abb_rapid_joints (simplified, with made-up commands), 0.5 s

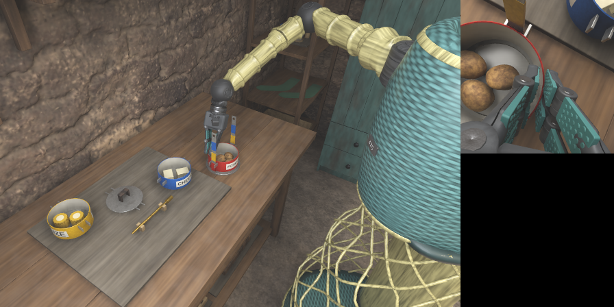R joints 92 70 62 114 93 45 -34, 642 -323 59, 14 38 -91, 95 -30 2, 8. Torso joints 753. Base. Camera 534 633 824, 2 -77 -63, -100 -6 4
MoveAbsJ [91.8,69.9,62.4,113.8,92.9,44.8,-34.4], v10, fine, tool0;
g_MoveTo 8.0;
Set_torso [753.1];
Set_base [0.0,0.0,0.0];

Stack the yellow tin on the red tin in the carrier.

MoveAbsJ [93.0,70.4,62.6,114.7,92.8,46.0,-33.7], v10, fine, tool0;
g_MoveTo 24.2;
Set_base [0.2,0.0,0.0];
